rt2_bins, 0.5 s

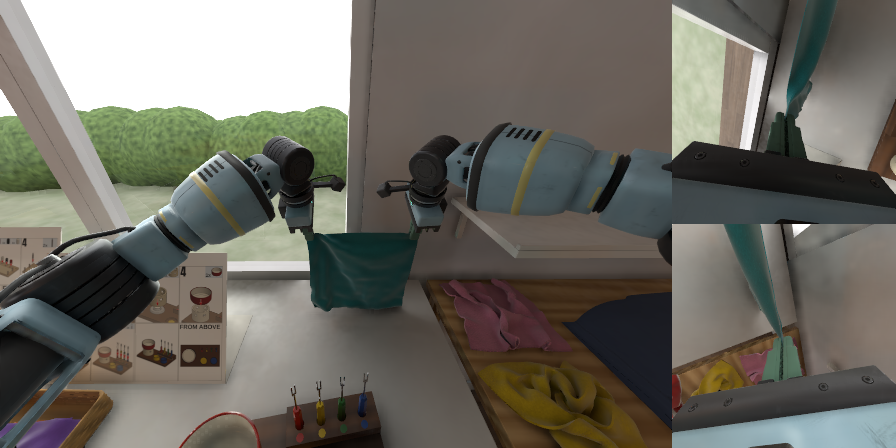R 670 -193 288, 35 -8 -93, 94 1 35, 2. L 666 66 289, 34 -9 -93, -94 -3 -34, 2. Base. Head 0 29. Camera 194 0 575, 88 0 -48, 0 -100 0

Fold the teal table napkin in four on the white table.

0 94 128 111 128 137 128 254 93 128 111 128 136 128 255 128 128 128 128 128
